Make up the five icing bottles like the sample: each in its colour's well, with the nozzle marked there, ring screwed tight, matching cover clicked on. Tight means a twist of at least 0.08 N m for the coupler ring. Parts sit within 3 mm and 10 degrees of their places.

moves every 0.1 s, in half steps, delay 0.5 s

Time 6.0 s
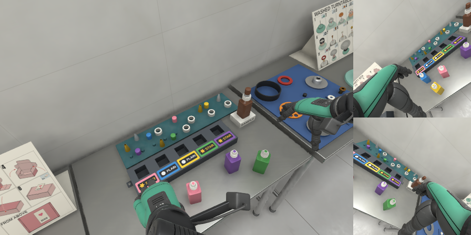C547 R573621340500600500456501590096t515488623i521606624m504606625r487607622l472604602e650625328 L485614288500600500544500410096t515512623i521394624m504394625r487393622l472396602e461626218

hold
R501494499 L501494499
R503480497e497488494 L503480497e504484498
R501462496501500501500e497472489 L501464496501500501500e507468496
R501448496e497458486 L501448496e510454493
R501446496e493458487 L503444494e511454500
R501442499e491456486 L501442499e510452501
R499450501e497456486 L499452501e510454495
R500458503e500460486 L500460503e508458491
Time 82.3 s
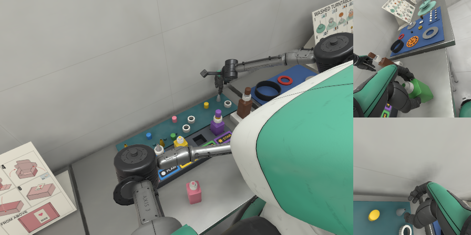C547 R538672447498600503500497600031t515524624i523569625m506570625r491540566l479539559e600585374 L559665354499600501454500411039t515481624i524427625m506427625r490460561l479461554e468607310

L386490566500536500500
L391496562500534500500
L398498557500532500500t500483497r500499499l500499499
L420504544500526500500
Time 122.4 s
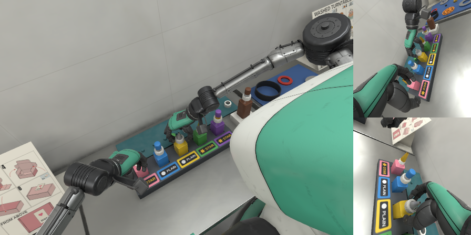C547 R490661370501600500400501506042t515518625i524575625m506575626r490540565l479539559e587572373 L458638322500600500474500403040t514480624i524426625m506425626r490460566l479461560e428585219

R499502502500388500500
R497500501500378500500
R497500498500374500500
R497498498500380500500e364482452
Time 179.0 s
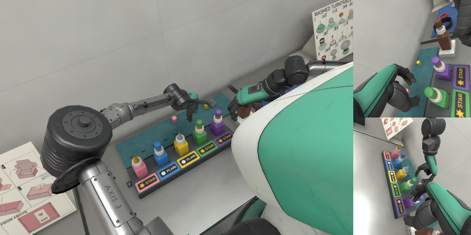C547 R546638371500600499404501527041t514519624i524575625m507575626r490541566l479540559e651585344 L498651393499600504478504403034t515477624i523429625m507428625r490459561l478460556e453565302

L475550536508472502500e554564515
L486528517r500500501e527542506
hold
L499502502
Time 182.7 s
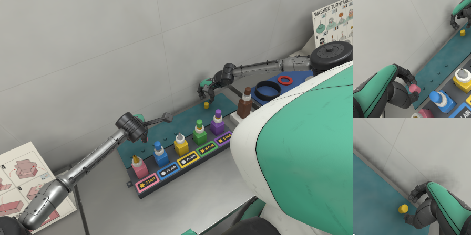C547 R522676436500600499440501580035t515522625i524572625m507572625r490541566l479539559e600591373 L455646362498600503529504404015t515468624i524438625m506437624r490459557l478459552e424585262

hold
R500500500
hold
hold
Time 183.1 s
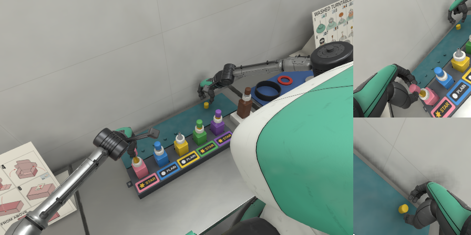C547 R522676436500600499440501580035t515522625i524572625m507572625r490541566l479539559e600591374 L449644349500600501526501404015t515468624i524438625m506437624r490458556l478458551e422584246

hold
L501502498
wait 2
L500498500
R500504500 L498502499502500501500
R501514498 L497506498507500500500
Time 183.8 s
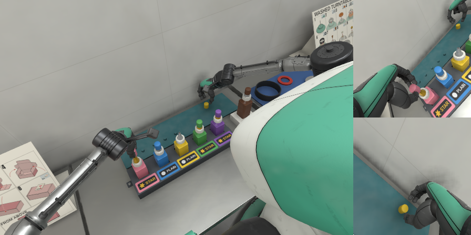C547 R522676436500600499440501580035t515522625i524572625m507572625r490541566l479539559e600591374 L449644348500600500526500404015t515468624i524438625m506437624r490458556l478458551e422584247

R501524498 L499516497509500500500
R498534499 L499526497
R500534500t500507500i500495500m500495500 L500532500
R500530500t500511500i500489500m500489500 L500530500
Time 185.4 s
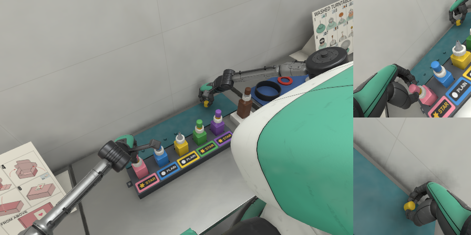C547 R522681436500600500440500580016t516533623i524564625m506563625r490540563l479539557e598595373 L448652348499600505526505404017t515469624i524437625m506436624r490458556l478458551e422587245

R446440389498494499500r500501497l500500498e493472500 L531446414495548501500m500493501r500501506l500501503
R445444386498494499500e483474502 L537454399495558501500r500501504l501502506
R444446388498492499500e471474502 L534470404496556500500t500502501i500498501m500499501
R444450388498492499500r500501499l500501499e464478502 L528488426496546500500i500499500r500500502l500500503
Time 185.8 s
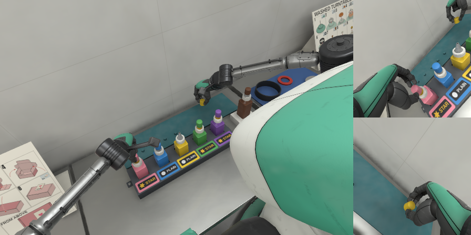C547 R515666423500600500438500578015t516533624i524563625m506563625r490540560l479540554e603587373 L448648348499600505525505403020t515470624i524435625m506435624r490458556l478458551e422587245

R443456389500494500500e455478502 L516498456496528500500r500500502l500500502
R447464391500494500500e449480501 L508502482497512498500r500500502
R454474407498494499500t500515495r499501499l500501499e450482499 Lr500500502
R466488430498496499500 L500500500r500500502
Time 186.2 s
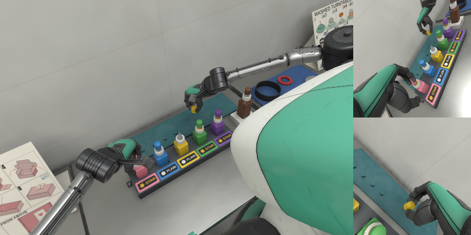C547 R504654400500600500435500576015t516532624i524563625m506562625r490541557l479540552e602580373 L455638330499600502492502400038t515480624i524427625m506426625r490460562l478460556e425584228

R479500456 Lr500500502
R492502482500498500500
hold
hold
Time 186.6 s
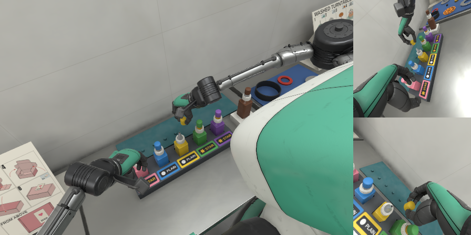C547 R493646378500600500431500573015t516532624i524563625m506562625r490542557l478541552e594576374 L458637322500600501475501403039t515480625i524426625m506426626r490460564l478461559e428585218

hold
R500504500499500502500
R499512497
R501524498
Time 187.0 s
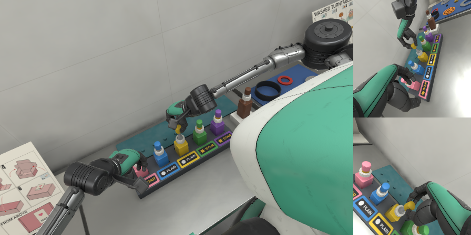C547 R490645370501600500430500571015t515533624i524563625m506563625r490543556l478542551e587575373 L458637322500600500475500403039t515480625i524426625m506426626r490460566l478461559e428585219

R501532498
R500532500
R500528500
R500522500
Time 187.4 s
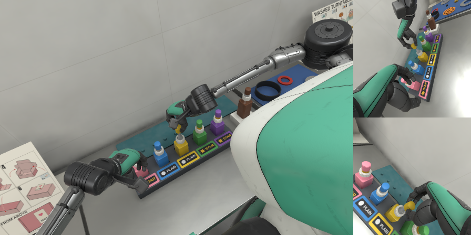C547 R490646370500600499430500571015t515533624i524563625m506563625r490543556l478542551e588575373 L458637322500600500475500403039t515480625i524426625m506426626r490460566l478461559e428585219

R500514500
R501510498
Rt501511497i499494498m500496499
R500506500t501504499i500498500m500499500
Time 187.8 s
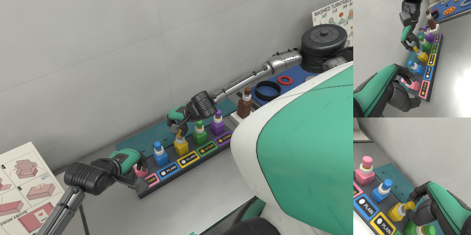C547 R490652370500600499430500571015t515533624i524563625m506563625r490543556l478542551e587578374 L458637322500600500475500403039t515480625i524426625m506426626r490460566l478461559e428585219

R500502500t500499500i500501500m500501500
R500500500t500499500i500502500m500501500
R500494500t500501500i500501500
R503478499t500501500i500501500m500501500e507482500
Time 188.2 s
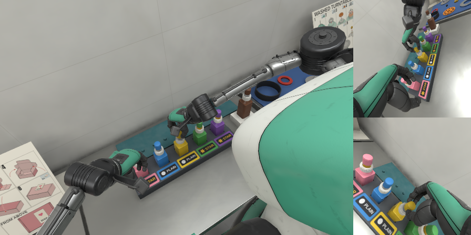C547 R490653370499600500430500571015t515532624i524562625m506562624r490543556l478542551e587580374 L458637322500600500475500403039t515480625i524426625m506426626r490460566l478461559e428585219

R510460499500498500500t500497500i500504500m500504500e513474498
R537452500500490500500t500489500i500510500m500511500r500498503l500500502e548470497
R571456501500482500500r500498506l501498505
R606460503500472500500m500506500r500498506l501497506
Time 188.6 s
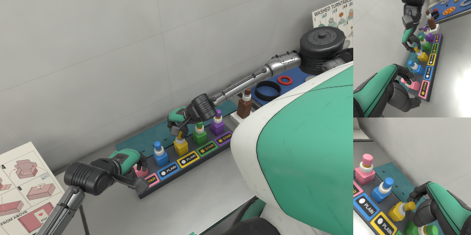C547 R490653370500600499430500571019t514530624i524564625m506564625r490543556l478542551e587580374 L458637322500600500475500403039t515480625i524426625m506426626r490460566l478461559e428585219

R629468504500466500500i499502500r500500503l500499503
R640474504499464497500r500500502l500500502
R640478501499464497500r500500502l500500502
R635484501498462499500t501500500r500499503
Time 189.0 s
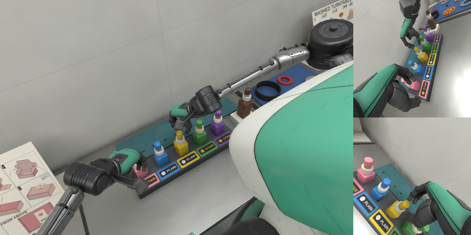C547 R494646370500600499427500568032t514524624i524570625m506571625r490541558l478542552e591576374 L458637322500600500475500403039t515480625i524426625m506426626r490460566l478461559e428585219

R626490501498464499500r500500502
R601498500498472499500r500500502l501500501
R572502500498480499500
R538504501
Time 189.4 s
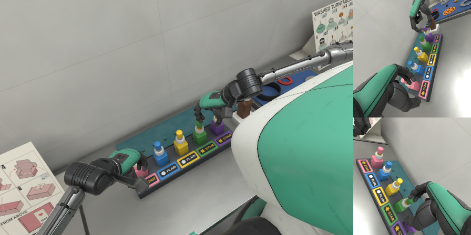C547 R520640371500600500413500550040t514519624i523574625m506574625r490540563l478540557e621575367 L458637323500600500475500403039t515480625i524426625m506426626r490460566l478461559e428585219

R513502501499496497500m500500501l500499501
hold
hold
hold
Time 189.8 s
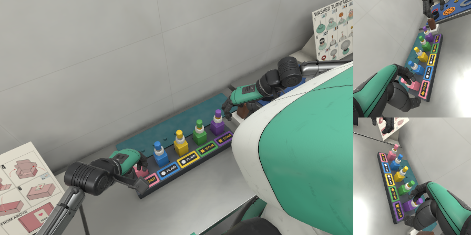C547 R543638371499600500405499530040t515519624i523574625m506574625r490540565l479540559e648583348 L458637322500600500475500403039t515480625i524426625m506426626r490460566l478461559e428585219

R502500501
hold
hold
hold
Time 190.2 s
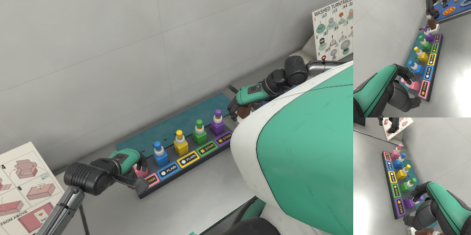C547 R546638371500600499404500526040t515519624i523574625m506574626r490540566l479539560e651585344 L458637322500600500475500403039t515480625i524426625m506426626r490460566l478461559e428585219

hold
hold
hold
hold
hold
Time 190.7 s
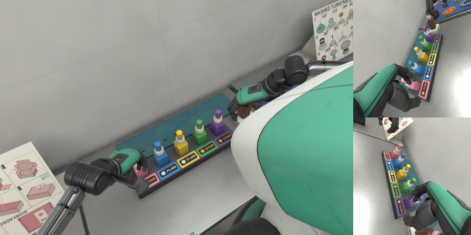C547 R546638371500600499404500527040t515519624i523574625m506574626r490540566l478539560e651585344 L458637322500600500475500403039t515480625i524426625m506426626r490460566l478461559e428585219

hold
hold
hold
hold
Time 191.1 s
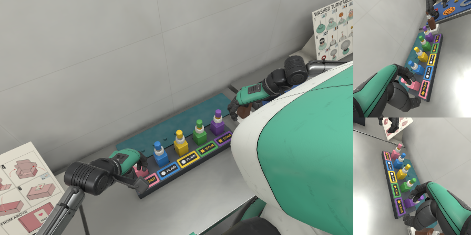C547 R546638371500600499404500527040t515519624i523574625m506574626r490540566l478539560e651585344 L458637322500600500475500403039t515480625i524426625m506426626r490460566l478461559e428585219

hold
hold
hold
hold
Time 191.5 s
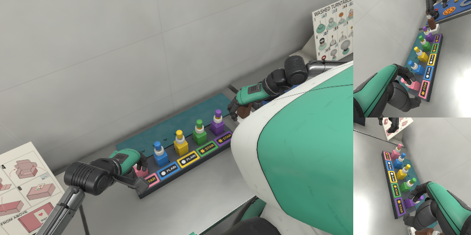C547 R546638371500600499404500527040t515519624i523574625m506574626r490540566l478539560e651585344 L458637322500600500475500403039t515480625i524426625m506426626r490460566l478461559e428585219

done
